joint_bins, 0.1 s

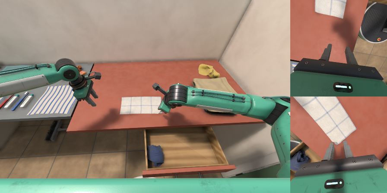R joints 67 40 -83 122 46 -78 19, 540 -95 920, 45 16 -88, 82 -47 33, 29. L joints 91 61 -98 115 90 -73 -33, 531 269 970, 7 -17 -98, -100 -6 -6, 43. Torso joints 656. Base. Head 0 48. Camera 134 1 1445, 67 0 -75, 0 -100 0

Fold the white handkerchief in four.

128 124 130 125 134 123 135 67 128 128 129 125 132 126 125 99 128 128 128 128 128 128
